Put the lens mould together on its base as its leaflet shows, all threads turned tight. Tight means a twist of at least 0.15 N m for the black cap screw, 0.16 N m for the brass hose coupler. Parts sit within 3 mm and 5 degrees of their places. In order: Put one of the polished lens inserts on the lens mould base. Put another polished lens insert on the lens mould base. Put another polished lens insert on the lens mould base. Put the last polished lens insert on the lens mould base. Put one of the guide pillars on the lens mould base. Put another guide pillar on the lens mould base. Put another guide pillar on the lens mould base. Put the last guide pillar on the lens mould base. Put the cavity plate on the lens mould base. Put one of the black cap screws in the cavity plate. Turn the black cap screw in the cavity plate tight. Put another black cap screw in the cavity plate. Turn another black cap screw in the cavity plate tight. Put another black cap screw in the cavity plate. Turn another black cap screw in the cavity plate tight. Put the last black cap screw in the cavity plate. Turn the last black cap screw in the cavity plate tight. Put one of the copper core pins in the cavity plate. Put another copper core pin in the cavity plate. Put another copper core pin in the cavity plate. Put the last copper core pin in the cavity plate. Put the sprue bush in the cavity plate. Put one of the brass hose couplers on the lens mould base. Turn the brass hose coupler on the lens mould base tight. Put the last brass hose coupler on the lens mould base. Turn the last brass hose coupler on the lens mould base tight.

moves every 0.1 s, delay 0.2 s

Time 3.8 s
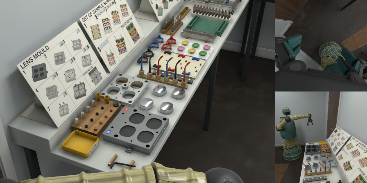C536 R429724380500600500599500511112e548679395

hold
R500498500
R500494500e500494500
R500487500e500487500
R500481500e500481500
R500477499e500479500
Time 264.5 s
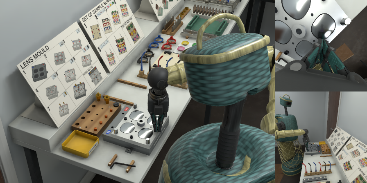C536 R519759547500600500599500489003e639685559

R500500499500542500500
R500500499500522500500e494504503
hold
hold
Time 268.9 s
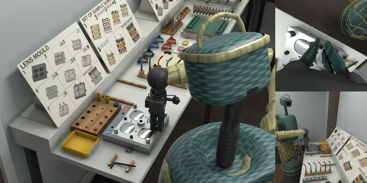C536 R519759548500600500475500403008e639689560

R500500499500505500500
R500500499500524500500e495504502
R500500499501542500500e495504502
R500500499501550500500e493503502
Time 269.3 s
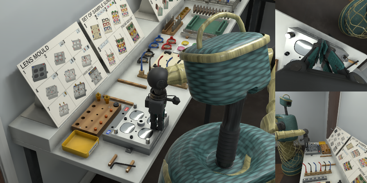C536 R519759547500600500468500405003e639689560

R500500499500551500500e494502502
R500500499500552500500e495501502
R500500499500552500500e494501502
R500500499500551500500e494502502
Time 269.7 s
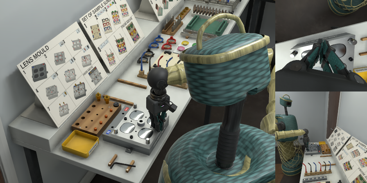C536 R519759547500600500413500451003e639689560

R500500499501551500500e494502502
R500500499501552500500e494502502
R500500499500552500500
R500500499500552500500e493501502
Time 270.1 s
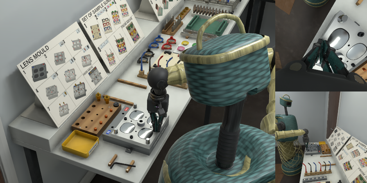C536 R519759547500600500403500526003e639688559

R500500499500552500500e494503502
R500500499500551500500e494505503
R500500499500551500500
R500500499500552500500e494500502
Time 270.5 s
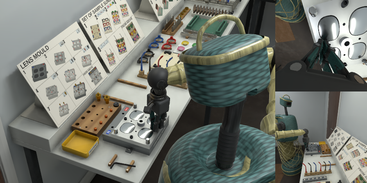C536 R519759547500600500449500586003e639688559

R500500499500552500500e494504502
R500500499500552500500
R500500499500552500500e494501502
R500500499500552500500
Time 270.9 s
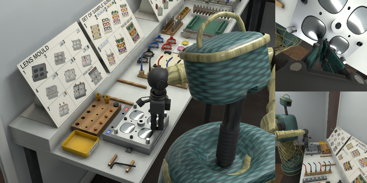C536 R519759547500600500524500597003e639687559

R500500499500551500500e494503502
R500500499500551500500
R500500499500552500500e493502502
R500500499500552500500
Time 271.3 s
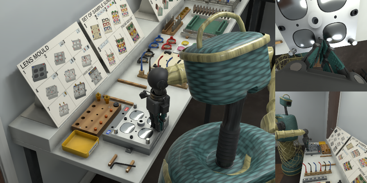C536 R519759547500600500585500553003e639686559

R500500499500552500500e493502502
R500500499500552500500e493503502
R500500499500552500500e494503502
R500501499500551500500
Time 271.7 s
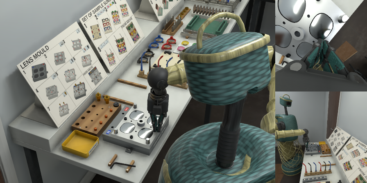C536 R519759547500600500598500479004e639685559

R500501499500535500500e493501502
R500500499500516500500
hold
hold
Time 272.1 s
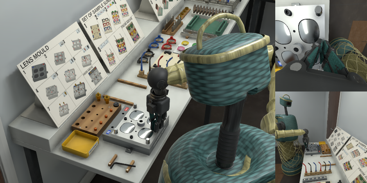C536 R519759547500600500571500429005e639685559

R500500499500502500518
hold
hold
R500499499
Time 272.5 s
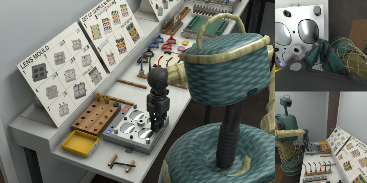C536 R519759547500600500570500428007e639685559

R500498499500501500500
R500498499499497500500
R500497499499492500500
R500493499500493500500
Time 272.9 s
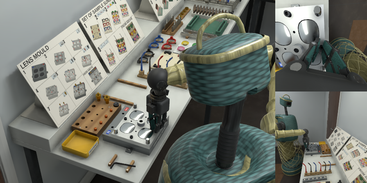C536 R519760547500600501570501429019e639685559

R500489499500497500500e496502502
R501492498
hold
R500501499
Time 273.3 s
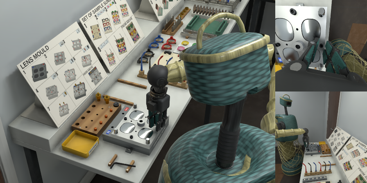C536 R519756548500600501576500435024e639684559

hold
hold
hold
R490495506500498500500
R479491514500496500500
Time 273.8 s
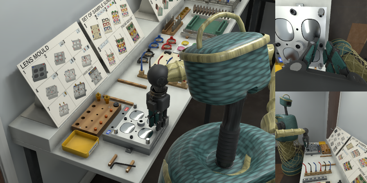C536 R519756548500600500576500435024e639684559

R467493522500495500500e463501510
R460498528500494500497e456503511
R457500530500493500500e451506511
R456500531501493500500e451505509
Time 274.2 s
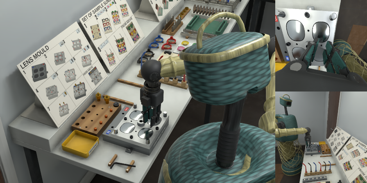C536 R511754553500600500579500439024e632682561

R456501530501493500500e451505507
R456501530501493501500e449508506
R457500530501493501500e451507504
R458501530501493501500e451507502
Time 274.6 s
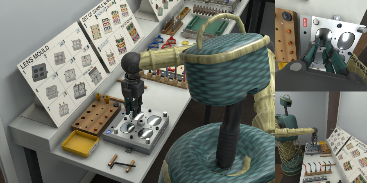C536 R492753567501600499585499447021e613682564

R463505526501494500500e452512501
R469509521501495500500e459514500
R482516512501497501500e473515500
R494519504e486514500
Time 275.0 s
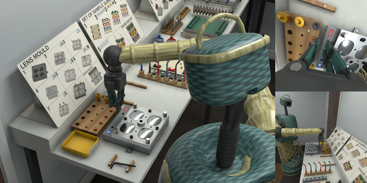C536 R474754580501600499590499456021e595684565

R501514500e490514501
R500505499
hold
hold
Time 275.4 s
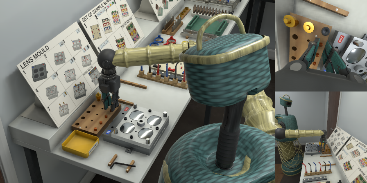C536 R469760583500600499591499458021e590688565

hold
R501500499
hold
hold
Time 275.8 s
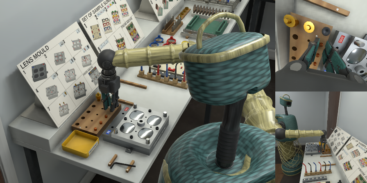C536 R469761583500600500591500458021e590688565

R501507499
R501514499501499500479
R501511499
R500504499
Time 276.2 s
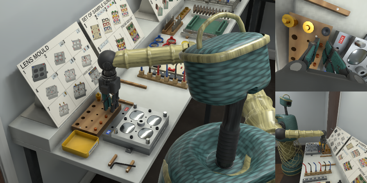C536 R469762583500600500591500458021e590688565

hold
hold
hold
R500488499
